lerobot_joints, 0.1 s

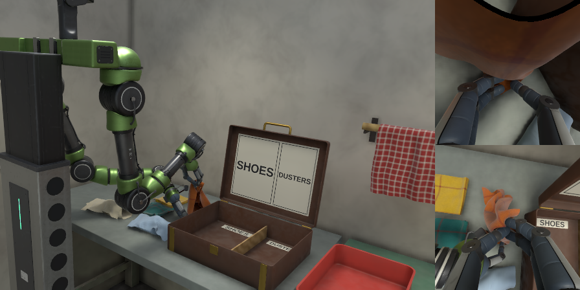R joints 9 1 125 40 -110 79, 509 -221 963, 45 -6 -89, 17 -97 15, 0, tips 0 -4 144, 12 4 147, -12 2 145. L joints -34 13 75 65 -73 65, 456 -211 808, 17 -54 -82, -61 -72 34, 8, tips 0 13 146, 12 -12 147, -12 -12 147. Torso joints 637. Base. Camera -781 -1230 1532, 80 56 -23, 58 -81 5
{"right_j1.pos": 9.3, "right_j2.pos": 0.5, "right_j3.pos": 125.1, "right_j4.pos": 40.4, "right_j5.pos": -109.5, "right_j6.pos": 79.3, "right_grip.pos": 0, "right_thumb_x.pos": 0.0, "right_thumb_y.pos": -4.2, "right_thumb_z.pos": 144.0, "right_index_x.pos": 11.5, "right_index_y.pos": 4.5, "right_index_z.pos": 147.2, "right_middle_x.pos": -11.5, "right_middle_y.pos": 1.5, "right_middle_z.pos": 145.2, "left_j1.pos": -34.4, "left_j2.pos": 12.5, "left_j3.pos": 75.0, "left_j4.pos": 65.4, "left_j5.pos": -72.5, "left_j6.pos": 65.5, "left_grip.pos": 6, "left_thumb_x.pos": 0.0, "left_thumb_y.pos": 13.1, "left_thumb_z.pos": 145.5, "left_index_x.pos": 11.5, "left_index_y.pos": -12.2, "left_index_z.pos": 147.1, "left_middle_x.pos": -11.5, "left_middle_y.pos": -11.7, "left_middle_z.pos": 146.9, "t1.pos": 636.9, "forward.pos": 0.0, "left.pos": 0.0, "turn_left.pos": 0.0}

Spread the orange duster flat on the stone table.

{"right_j1.pos": 9.3, "right_j2.pos": 0.5, "right_j3.pos": 125.1, "right_j4.pos": 40.4, "right_j5.pos": -109.5, "right_j6.pos": 79.3, "right_grip.pos": 0, "right_thumb_x.pos": 0.0, "right_thumb_y.pos": 6.3, "right_thumb_z.pos": 139.1, "right_index_x.pos": 11.5, "right_index_y.pos": -6.6, "right_index_z.pos": 142.0, "right_middle_x.pos": -11.5, "right_middle_y.pos": -4.8, "right_middle_z.pos": 142.5, "left_j1.pos": -34.4, "left_j2.pos": 12.7, "left_j3.pos": 73.8, "left_j4.pos": 65.7, "left_j5.pos": -72.2, "left_j6.pos": 64.5, "left_grip.pos": 6, "left_thumb_x.pos": 0.0, "left_thumb_y.pos": 12.8, "left_thumb_z.pos": 144.9, "left_index_x.pos": 11.5, "left_index_y.pos": -12.2, "left_index_z.pos": 147.1, "left_middle_x.pos": -11.5, "left_middle_y.pos": -11.6, "left_middle_z.pos": 146.9, "t1.pos": 636.9, "forward.pos": 0.0, "left.pos": -0.2, "turn_left.pos": 0.0}
